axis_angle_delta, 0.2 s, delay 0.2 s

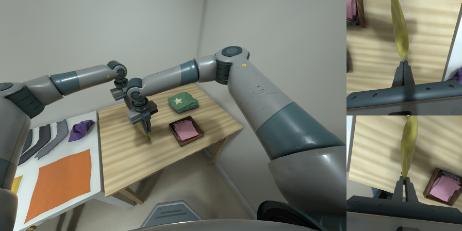R 517 88 153, 0 0 -100, 53 -85 0, 8. L 690 196 154, 0 0 -100, -53 85 0, 2. Base. Camera 137 -7 663, 68 -8 -73, -11 -99 0

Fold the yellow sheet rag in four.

right position: 0.9 -1.4 -0.2; rotation: -0.79 -0.61 0.00 1.5; gripper: 0.6
left position: 1.2 -1.1 0.0; rotation: -0.96 -0.27 0.02 1.2; gripper: 0.3
base: 0.0 0.0 0.0
